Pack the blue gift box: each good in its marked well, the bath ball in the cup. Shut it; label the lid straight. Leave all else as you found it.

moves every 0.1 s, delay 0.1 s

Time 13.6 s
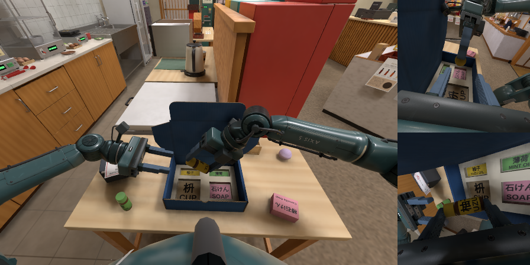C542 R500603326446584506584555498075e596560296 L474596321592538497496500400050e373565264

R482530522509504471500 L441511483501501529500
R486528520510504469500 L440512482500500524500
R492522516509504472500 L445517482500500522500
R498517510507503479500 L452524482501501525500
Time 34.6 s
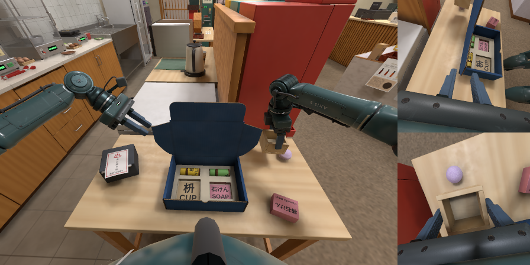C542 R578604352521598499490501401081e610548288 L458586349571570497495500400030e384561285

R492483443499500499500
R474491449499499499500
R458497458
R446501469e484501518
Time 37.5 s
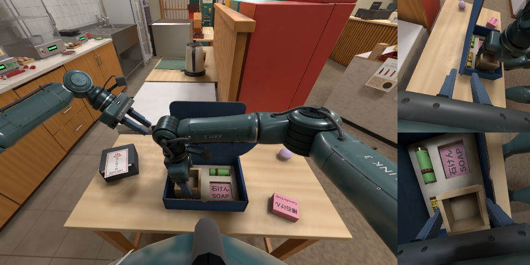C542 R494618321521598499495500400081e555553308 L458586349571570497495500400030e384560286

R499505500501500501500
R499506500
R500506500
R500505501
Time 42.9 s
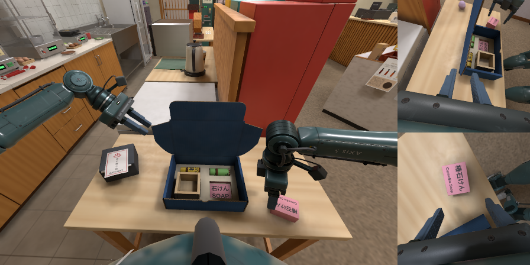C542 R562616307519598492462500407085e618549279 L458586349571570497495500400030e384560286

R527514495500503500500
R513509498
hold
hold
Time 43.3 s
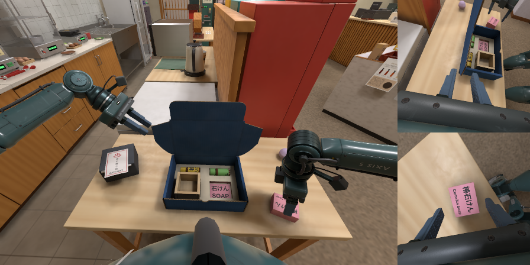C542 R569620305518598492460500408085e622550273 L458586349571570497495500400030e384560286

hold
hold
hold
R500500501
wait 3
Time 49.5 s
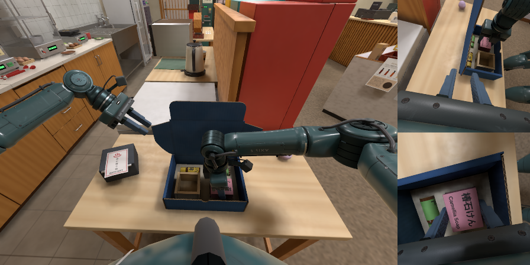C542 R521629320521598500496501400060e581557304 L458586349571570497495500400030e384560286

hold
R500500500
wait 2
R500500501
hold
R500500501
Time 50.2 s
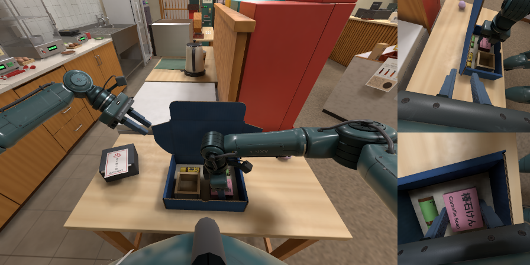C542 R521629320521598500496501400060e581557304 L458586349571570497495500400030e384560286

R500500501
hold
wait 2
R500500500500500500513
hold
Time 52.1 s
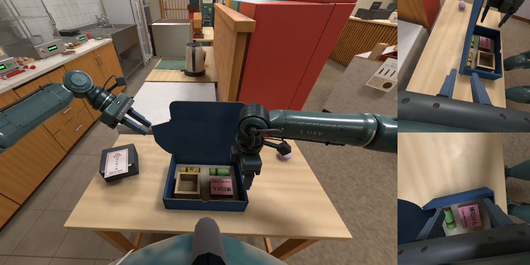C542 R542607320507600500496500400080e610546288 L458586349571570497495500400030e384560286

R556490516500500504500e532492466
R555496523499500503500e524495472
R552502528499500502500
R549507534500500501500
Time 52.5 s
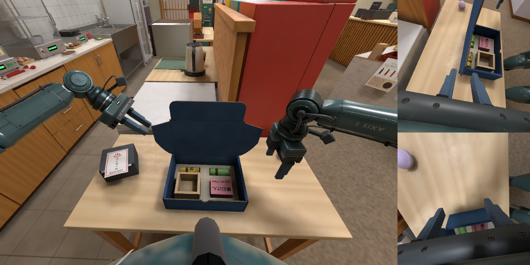C542 R566603328501600499496499400080e620543276 L458585349571570497495500400030e384560286

R546511538
R541515542
R536518545501500500500
R531521545
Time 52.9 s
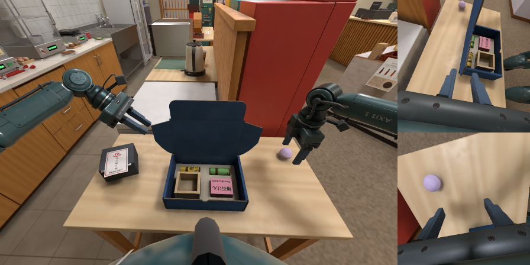C542 R586608345500600499496499400080e618546279 L458585349571571497495500400030e384560286

R527523541
R519522531
R510519519
R503511509
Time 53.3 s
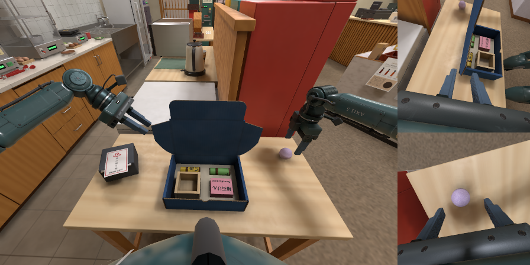C542 R597617359499600499496499400080e610550287 L458585349571571497495500400030e384560286

R500504503
hold
hold
hold
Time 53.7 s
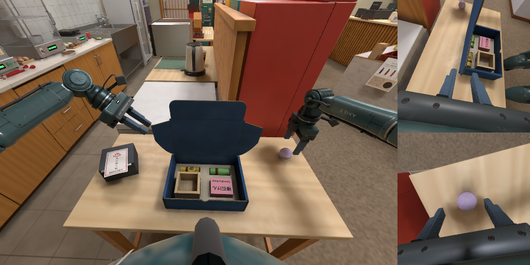C542 R597619361500600500496500400080e609551288 L458585349571570497495500400030e384560286

R500500500
R499505499
R497515496
R496523495
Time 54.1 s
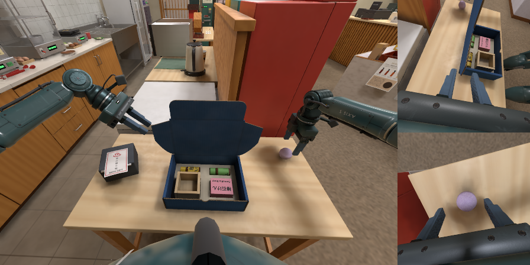C542 R596622360500600500496500400080e609552288 L458585349571570497495500400030e384560286

R498524497
R499518500
R499509500
R500502500
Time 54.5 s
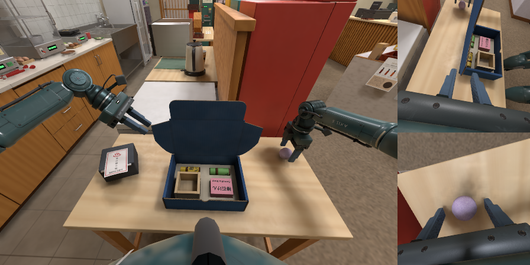C542 R596629359500600500496500400080e608555288 L458585349571570497495500400030e384560286

hold
R500499500500500500468
R500500500
hold
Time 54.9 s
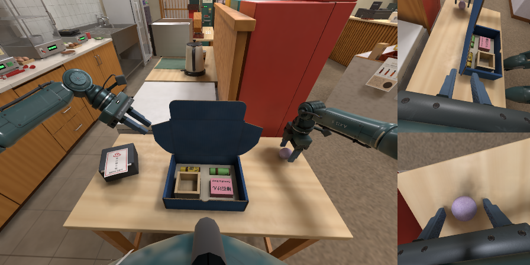C542 R596629359500600500496500400067e608555288 L458585349571570497495500400030e384560286

hold
hold
hold
hold
R500500500500500500497
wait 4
R499486500
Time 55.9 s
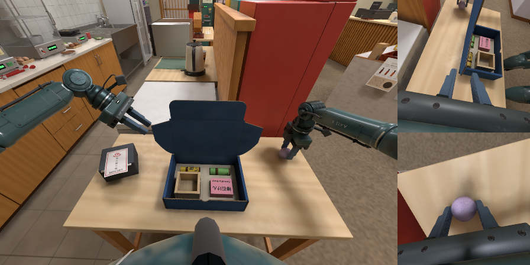C542 R596629359500600500496500400049e608555288 L458585349571570497495500400030e384560286

R497472497500499500500
R489461487
R479459476500499500500e519478483
R470461467500499500500
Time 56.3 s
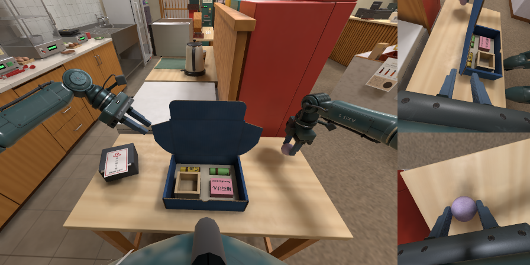C542 R592617356500600500497500400049e614548283 L458585349571570497495500400030e384560286

R464466462
R461470459
R459473459
R456476460499499500500
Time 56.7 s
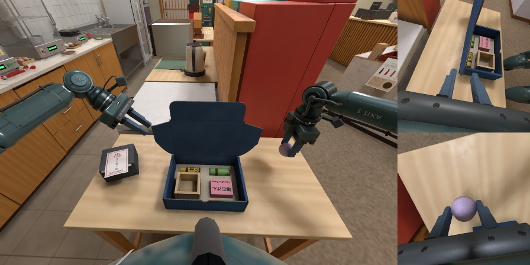C542 R577603340500600501498501400049e619544277 L458586349571570497495500400030e384560286

R452480463
R447487469499498500500
R442493476499497501500e479496526
R439499482499496501500e470498532
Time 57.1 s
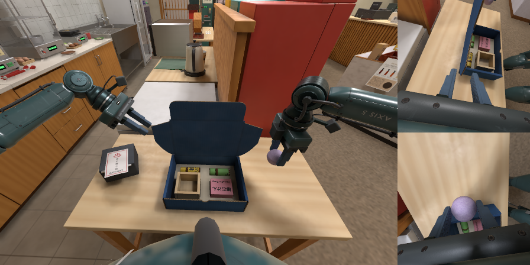C542 R555596326501600500500500400049e615542283 L458586349571570497495500400030e384560286

R438504487500495500500e462501535
R438509492500494500500e457503535
R438511496500494501500e453504532
R438513498500494501500
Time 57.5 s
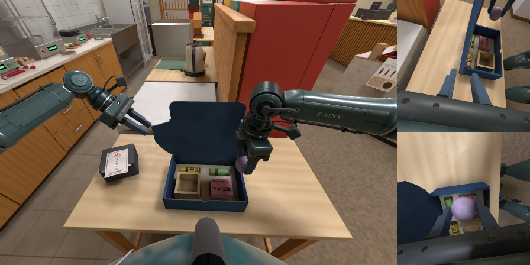C542 R529598321501600500508500400049e597542298 L458586349571571497495500400030e384560286

R438514498500494500500
R441515499500494500500
R445516499500494501500
R458517500500495501500
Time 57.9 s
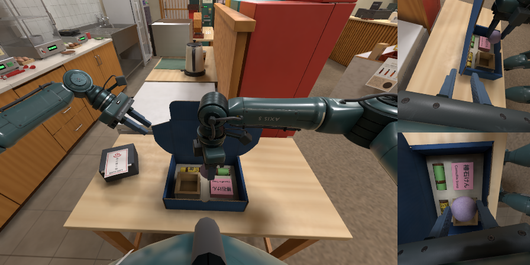C542 R503605321501600500517500401049e573546307 L458585349571571497495500400030e384560286

R472518500500496500500
R487521500
R497521501
R500514501
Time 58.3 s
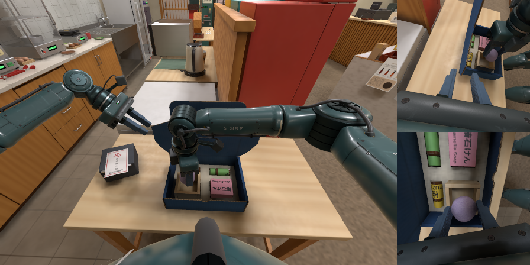C542 R492613321501600500521500402049e565551308 L458585349571570497495500400030e385560286

hold
hold
hold
R501504500500500501500
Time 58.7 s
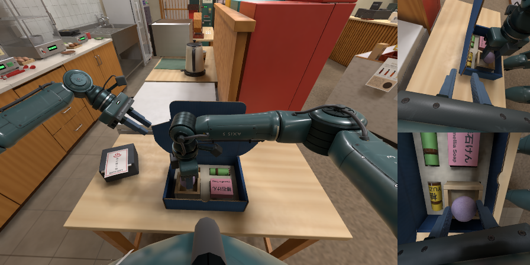C542 R492616321501600500521500402049e565552308 L458585349571570497495500400030e384560286

R501509501501499502500
R501511500
R501510500
R500506500
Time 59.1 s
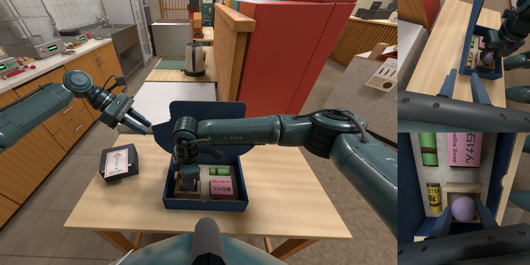C542 R493620321499600501522501403049e566554308 L458585349571570497495500400030e384560286

hold
hold
R500501500500500500511
hold
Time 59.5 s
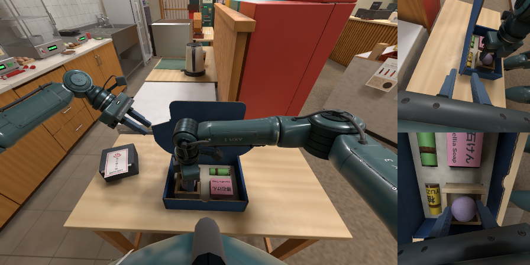C542 R493620321499600501522501403055e566554308 L458585349571570497495500400030e384560286

hold
hold
hold
hold
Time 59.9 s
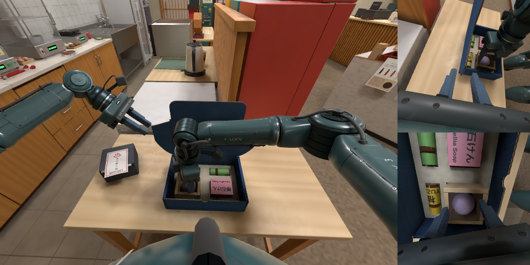C542 R493620321499600501522501403060e566554308 L458585349571570497495500400030e384560286

hold
R500499500
R501491500500501501500
R505481500500502502470
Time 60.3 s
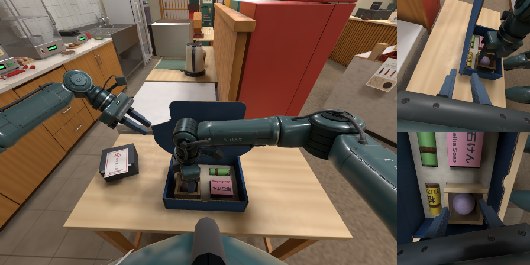C542 R493619321499600501522501402060e567553308 L458585349571570497495500400030e384560286

R516475502499503503500
R529472503499505504500
R539470504499507506500
R546468504499507507500
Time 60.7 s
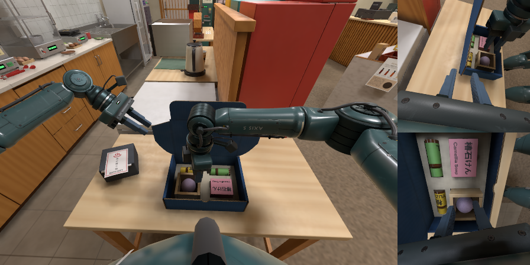C542 R504607322492600500514501401030e581548305 L458585349571570497495500400030e384560286

R549468505499507507500
R549469505499507506500
R549470505499507506500
R549470506499506506500
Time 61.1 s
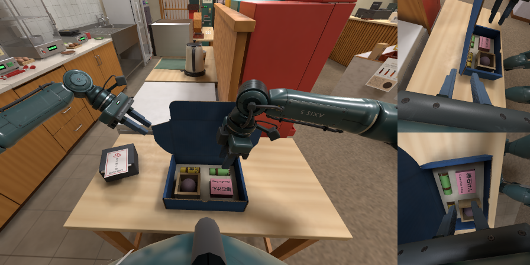C542 R525593324482598500504501400030e604544293 L458585349571570497495500400030e384560286

R549470509499505505500e536488469 Le500499500
R547471512499505504500
R541476518499504503500
R533482526
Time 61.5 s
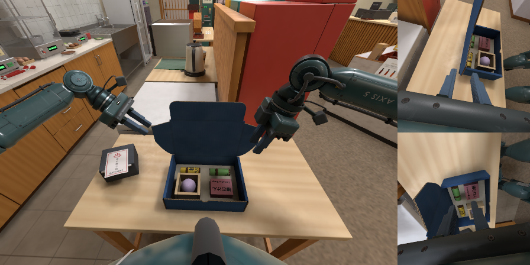C542 R545581329475597501496500400030e616540282 L458586349571570497495500400030e384560286

R522486534
R511491537
R503499531500501500500
R500506522
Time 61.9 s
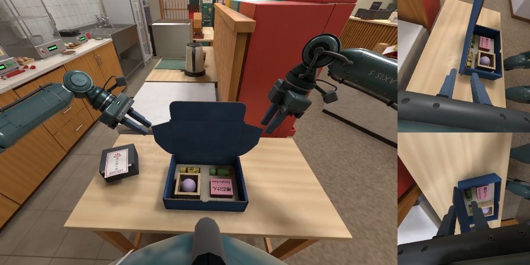C542 R551577343474597500496499400030e612539286 L458586349571570497495500400030e384560285

R499506512
hold
hold
hold
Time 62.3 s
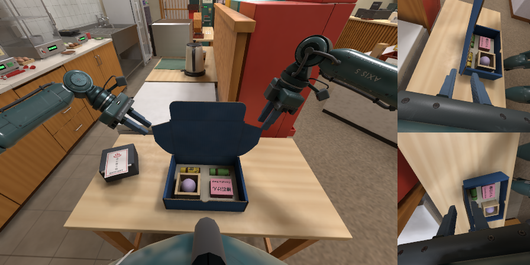C542 R551579346474597500495499400030e611540287 L458586349571570497495500400030e384560286

hold
R500500502 L500500502 B499500500
R499500504 L499500504 B496499500
R498500506 L499500507 B493498500
R499500508 L499500509 B491498500
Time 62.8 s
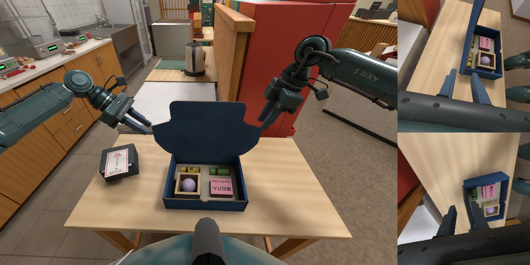C542 R551579347475597501495499400030e610540288 L457586350571570497495500400030e386560286

R499500511 L498500510 B489498500
R497500513 L497500512 B488498500
R497499513 L498500513 B487497500
R497500514 L498499515 B486497500
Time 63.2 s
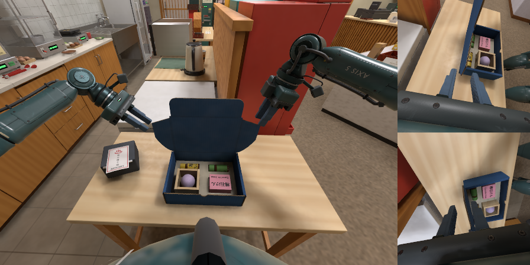C542 R550579352475597501495499400030e606539291 L457586355571570497495500400030e389560289

R498500515 L498500515 B485497500
R497500514 L497500514 B485497500
R497500513 L497500513 B486497500
R498501512 L498500512 B488497500
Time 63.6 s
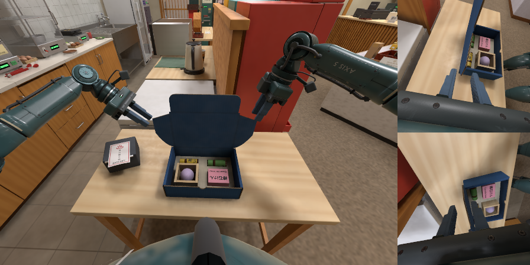C542 R549579358475597501495499400030e601539295 L455586361571570497495500400030e393560293

R498500510 L499500511 B490497500
R499500508 L499500509 B492498500
R499500506 L499500506 B494499500
R499500504 L499500503 B496499500
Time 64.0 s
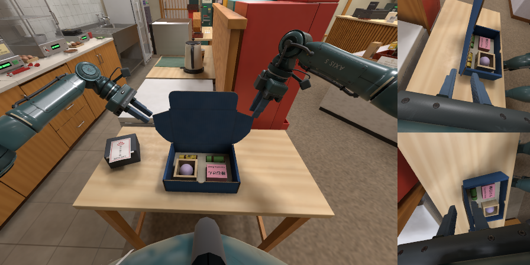C542 R548579362475597501495499400030e598539297 L455586365571570497495500400030e395559296

hold
hold
hold
hold
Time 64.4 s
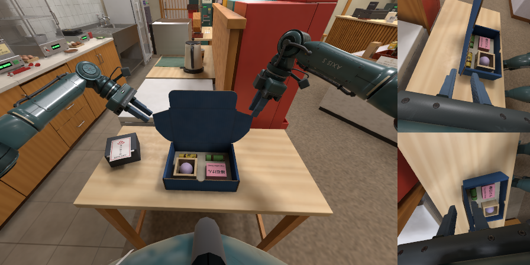C542 R548579363475597501495500400030e597539298 L455586366571571497495500400030e396559297

hold
R498507499 L506506499
R496515498 L511512499500499500500
R496519499 L514515499
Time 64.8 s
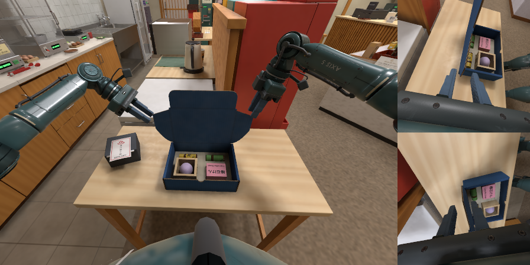C542 R547582362475597501495499400030e598540297 L457588366571571497496500400030e396561297

R496518500501500501484 L514514499500499500484
R495517500 L514513499
R496515500500500500470 L512511500500500501476
R497509500 L507507500
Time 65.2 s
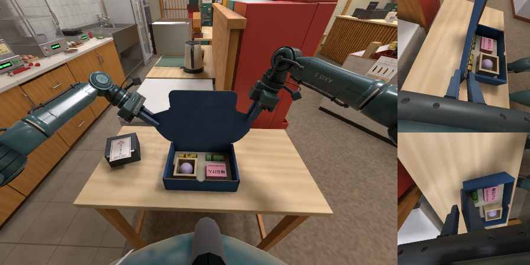C542 R546589362474597501495500400011e598544297 L463594365571571498497500400006e398564297

L502503500
hold
R500500500500501500500
R500500499500504500500 L501502498499497500500
